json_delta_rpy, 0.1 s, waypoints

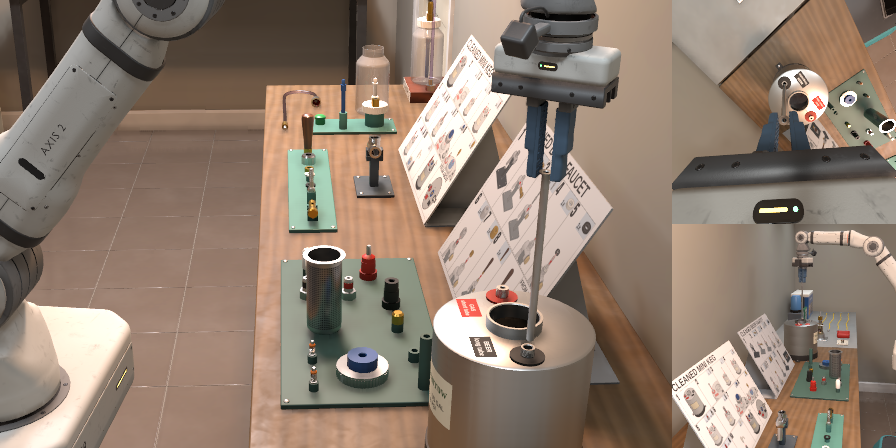R 669 -2 1211, 1 0 -100, -91 42 -1, 13. Camera 546 -947 1556, -8 91 -40, 100 10 1

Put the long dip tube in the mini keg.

{"arm": {"position": {"x": 0.7, "y": 2.1, "z": -11.6}, "grip": 0.09}}
